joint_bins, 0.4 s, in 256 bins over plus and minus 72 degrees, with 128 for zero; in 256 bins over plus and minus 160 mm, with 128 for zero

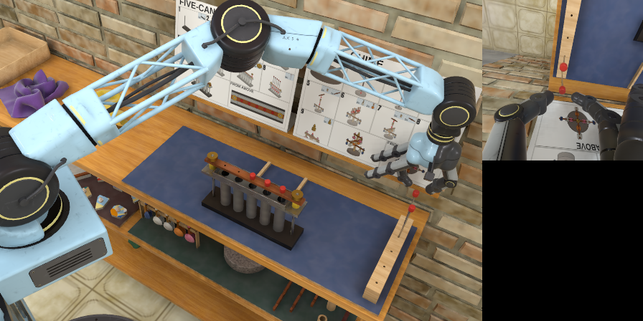R joints -3 72 -59 61 -115 -72 10, 915 -303 222, 10 6 -99, -50 87 0, 31, tips 0 -28 175, 30 122 159, 0 26 178, -30 122 159. Torso joints 593. Camera 79 -702 1078, 42 58 -70, 82 -57 1

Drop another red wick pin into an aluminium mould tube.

132 132 130 120 128 123 131 53 128 128 128 128 128 128 128 128 128 128 128 128 128
